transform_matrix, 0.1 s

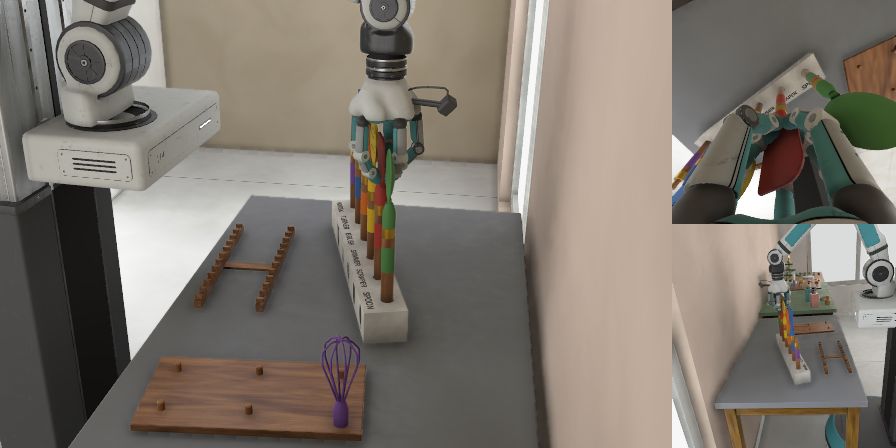R 515 -11 233, 1 -4 -100, -94 -35 1, 10, tips 0 -13 143, 11 -5 144, 7 11 145, -7 11 145, -11 -6 144. Base. Camera 723 -1164 669, -22 89 -41, 97 24 0
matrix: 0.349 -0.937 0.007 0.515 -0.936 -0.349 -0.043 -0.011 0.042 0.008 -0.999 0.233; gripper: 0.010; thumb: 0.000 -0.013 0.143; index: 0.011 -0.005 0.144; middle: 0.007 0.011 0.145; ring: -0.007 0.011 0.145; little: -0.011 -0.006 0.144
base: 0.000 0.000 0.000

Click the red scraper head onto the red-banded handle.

matrix: 0.349 -0.937 0.007 0.515 -0.936 -0.349 -0.042 -0.011 0.042 0.008 -0.999 0.233; gripper: 0.011; thumb: 0.000 -0.016 0.144; index: 0.014 -0.002 0.145; middle: 0.008 0.010 0.144; ring: -0.007 0.009 0.144; little: -0.014 -0.002 0.144
